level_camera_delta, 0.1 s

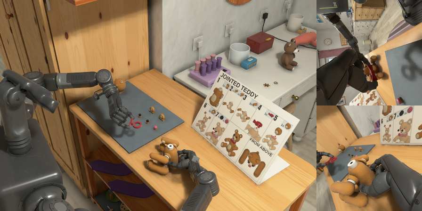R 57 987 937, -81 40 43, 46 -4 89, 28, tips 21 17 124, 14 77 126, 7 45 63, -10 43 55, -22 42 51. L -131 920 1092, 74 65 -18, 23 0 97, 32, tips 15 -14 124, 15 -76 125, 7 -44 65, -10 -40 58, -21 -40 53. Base. Camera 1028, 0 61 80, 100 1 0

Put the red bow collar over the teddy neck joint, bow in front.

R500501500499500500485t501521495i502483497m500500500r500500500l500500500 L542482462500507499485t500490499i501509499m500500502r500499500l500499500 B500500500
